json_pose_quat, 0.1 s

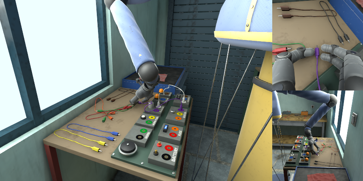R 481 -349 22, 16 -64 -75, -87 -45 21, 18, tips 0 -21 159, 15 19 160, -15 20 160. Base. Camera 600 581 453, -10 -93 -36, -99 10 1
{"arm": {"position": [0.481, -0.349, 0.022], "rotation": [0.260, 0.817, -0.454, 0.241], "gripper": 0.018, "thumb": [0.000, -0.021, 0.159], "index": [0.015, 0.019, 0.160], "middle": [-0.015, 0.020, 0.160]}, "base": [0.000, 0.000, 0.000]}

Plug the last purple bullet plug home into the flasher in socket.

{"arm": {"position": [0.481, -0.352, 0.014], "rotation": [0.262, 0.819, -0.449, 0.242], "middle": [-0.015, 0.021, 0.160]}}
